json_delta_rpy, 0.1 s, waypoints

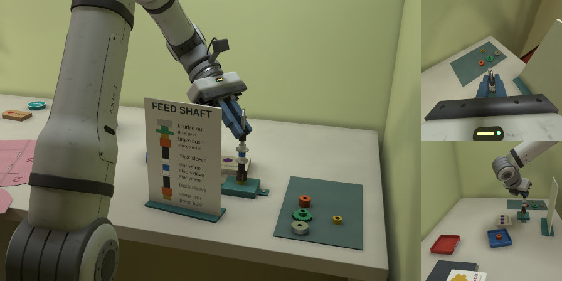R 514 12 132, -20 -74 -64, -96 26 0, 13. Camera -267 -440 483, 77 51 -38, 56 -83 0

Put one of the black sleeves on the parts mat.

{"arm": {"position": {"x": -0.6, "y": -0.2, "z": 31.2}, "rotation": {"roll": 0.1, "pitch": -0.4, "yaw": -0.3}, "grip": 0.08}}
